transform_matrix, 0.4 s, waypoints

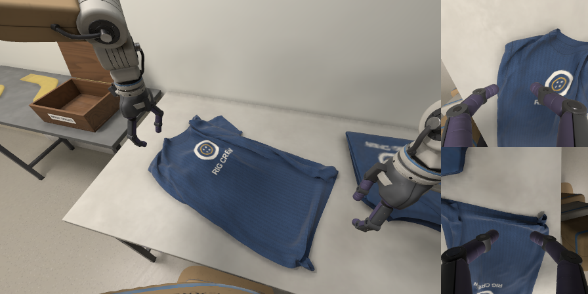R 299 -253 192, 0 0 -100, -95 31 -1, 45, tips 0 -31 146, 0 30 147. L 440 269 191, 0 0 -100, 95 -32 0, 46, tips 0 31 146, 0 -31 146. Base. Head 9 49. Camera 98 13 571, 65 10 -75, 15 -99 0
right matrix: -0.307 -0.952 0.005 0.299 -0.952 0.307 -0.002 -0.253 0.000 -0.005 -1.000 0.192; gripper: 0.045; thumb: 0.000 -0.031 0.146; index: 0.000 0.030 0.147
left matrix: 0.316 0.949 -0.002 0.440 0.949 -0.316 0.003 0.269 0.002 -0.003 -1.000 0.191; gripper: 0.046; thumb: 0.000 0.031 0.146; index: 0.000 -0.031 0.146
base: 0.000 0.000 0.000
head: 0.150 0.850

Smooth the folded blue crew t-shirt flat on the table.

right matrix: -0.307 -0.952 0.004 0.299 -0.952 0.307 -0.001 -0.252 0.000 -0.004 -1.000 0.192; index: 0.000 0.030 0.146
left matrix: 0.316 0.949 -0.002 0.440 0.949 -0.316 0.003 0.270 0.003 -0.003 -1.000 0.191; gripper: 0.045; thumb: 0.000 0.032 0.146
base: 0.027 0.087 -0.101
head: 0.149 0.848
